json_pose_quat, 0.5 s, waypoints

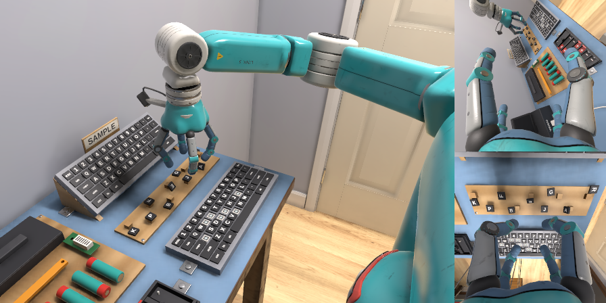R 498 -234 101, 0 0 -100, -70 -72 0, 54, tips 0 -34 123, 33 0 123, 0 33 123, -33 0 123. L 438 201 261, 27 -80 -53, -94 -12 -31, 126, tips 0 73 123, 73 0 123, 0 -73 123, -73 0 123. Base. Camera 190 218 501, 36 -73 -58, -89 -45 2
{"right": {"position": [0.498, -0.234, 0.101], "rotation": [0.002, -0.927, 0.376, 0.002], "gripper": 0.054, "thumb": [0.000, -0.034, 0.123], "index": [0.033, 0.000, 0.123], "middle": [0.000, 0.033, 0.123], "ring": [-0.033, 0.000, 0.123]}, "left": {"position": [0.438, 0.201, 0.261], "rotation": [0.204, 0.603, -0.633, 0.440], "gripper": 0.126, "thumb": [0.000, 0.073, 0.123], "index": [0.073, 0.000, 0.123], "middle": [0.000, -0.073, 0.123], "ring": [-0.073, 0.000, 0.123]}, "base": [0.000, 0.000, 0.000]}

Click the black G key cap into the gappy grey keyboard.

{"right": {"position": [0.520, -0.249, 0.085], "rotation": [0.002, -0.882, 0.471, 0.002], "gripper": 0.027, "thumb": [0.000, -0.019, 0.124], "index": [0.020, 0.000, 0.123], "middle": [0.000, 0.020, 0.123], "ring": [-0.020, 0.000, 0.123]}}
